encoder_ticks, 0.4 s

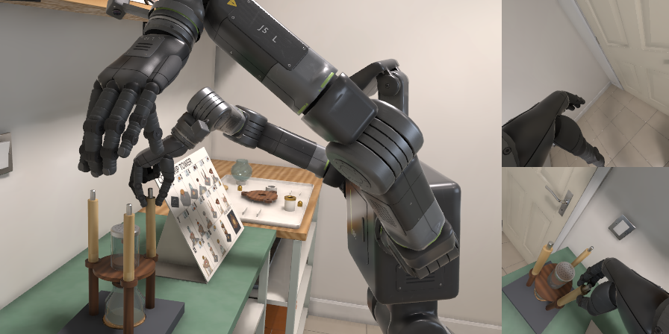R joints 117 12 -81 85 71 -89 67, 553 35 273, 4 0 -100, 100 8 4, 12, tips 15 32 125, 26 60 127, 5 58 125, -10 43 56, -22 42 51. L joints 150 40 -111 51 75 -108 55, 519 482 467, 0 0 -100, -47 -88 0, 96, tips 15 12 123, 21 -106 124, 4 -106 125, -13 -107 122, -28 -104 102. Torso joints 202. Base. Camera 407 1069 597, -5 -97 -23, -100 4 6
3382,2183,1121,3014,2856,1031,2815,12,15,32,125,26,60,127,5,58,125,-10,43,56,-22,42,51,3759,2505,785,2628,2901,815,2669,96,15,12,123,21,-106,124,4,-106,125,-13,-107,122,-28,-104,102,202,0,0,2048

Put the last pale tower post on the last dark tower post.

3381,2182,1121,3012,2856,1031,2814,25,15,25,125,25,68,126,5,66,125,-10,42,57,-21,41,51,3760,2505,785,2628,2901,814,2670,96,15,12,123,21,-106,124,4,-106,125,-13,-107,122,-28,-104,102,202,0,0,2048
